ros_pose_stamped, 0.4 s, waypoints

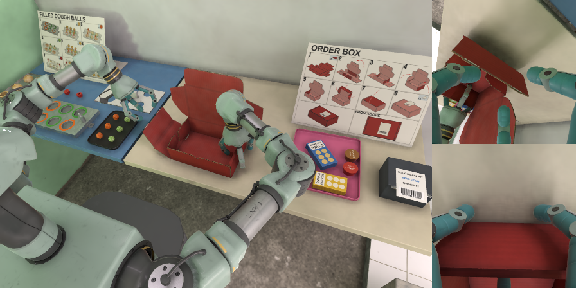R 554 -162 821, 1 -9 -100, -86 51 -5, 78, tips 0 -48 147, 41 24 146, -40 23 146. L 554 202 936, 4 -45 -89, 41 82 -40, 62, tips 0 38 140, 34 -20 141, -34 -19 141. Base. Camera -16 -370 1593, 58 30 -76, 37 -92 -8
right_pose: {position: {x: 0.5540, y: -0.1624, z: 0.8206}, orientation: {x: 0.495, y: -0.868, z: 0.041, w: 0.019}}
right_gripper: {position: 0.0785}
right_thumb: {thumb_x: 0.0000, thumb_y: -0.0481, thumb_z: 0.1466}
right_index: {index_x: 0.0415, index_y: 0.0241, index_z: 0.1464}
right_middle: {middle_x: -0.0396, middle_y: 0.0228, middle_z: 0.1456}
left_pose: {position: {x: 0.5542, y: 0.2019, z: 0.9360}, orientation: {x: 0.199, y: 0.952, z: -0.223, w: 0.069}}
left_gripper: {position: 0.0616}
left_thumb: {thumb_x: 0.0000, thumb_y: 0.0384, thumb_z: 0.1404}
left_index: {index_x: 0.0337, index_y: -0.0195, index_z: 0.1408}
left_middle: {middle_x: -0.0338, middle_y: -0.0194, middle_z: 0.1408}
base: {forward: 0.0000, left: 0.0000, turn_left: 0.000}

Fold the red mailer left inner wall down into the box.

right_pose: {position: {x: 0.5532, y: -0.1641, z: 0.8023}, orientation: {x: 0.491, y: -0.868, z: 0.060, w: 0.036}}
right_gripper: {position: 0.0957}
right_thumb: {thumb_x: 0.0000, thumb_y: -0.0482, thumb_z: 0.1465}
right_index: {index_x: 0.0419, index_y: 0.0234, index_z: 0.1466}
right_middle: {middle_x: -0.0652, middle_y: 0.0273, middle_z: 0.1473}
left_pose: {position: {x: 0.5630, y: 0.2166, z: 0.8833}, orientation: {x: 0.427, y: 0.837, z: -0.302, w: 0.159}}
left_gripper: {position: 0.0620}
left_thumb: {thumb_x: 0.0000, thumb_y: 0.0385, thumb_z: 0.1404}
left_index: {index_x: 0.0338, index_y: -0.0200, index_z: 0.1403}
left_middle: {middle_x: -0.0336, middle_y: -0.0200, middle_z: 0.1409}
